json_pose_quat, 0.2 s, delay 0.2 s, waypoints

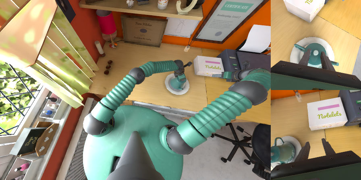R 589 -589 211, 48 6 -88, 13 -99 0, 45. L 561 -335 142, 19 -51 -84, -94 -35 0, 36. Camera 89 6 870, 35 7 -93, 19 -98 0
{"right": {"position": [0.589, -0.589, 0.211], "rotation": [0.016, -0.967, -0.061, -0.248], "gripper": 0.045}, "left": {"position": [0.561, -0.335, 0.142], "rotation": [0.163, 0.787, -0.547, 0.233], "gripper": 0.036}}

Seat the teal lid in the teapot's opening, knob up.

{"right": {"position": [0.589, -0.588, 0.212], "rotation": [0.013, -0.968, -0.057, -0.246]}, "left": {"position": [0.561, -0.334, 0.145], "rotation": [0.162, 0.789, -0.545, 0.234], "gripper": 0.042}}
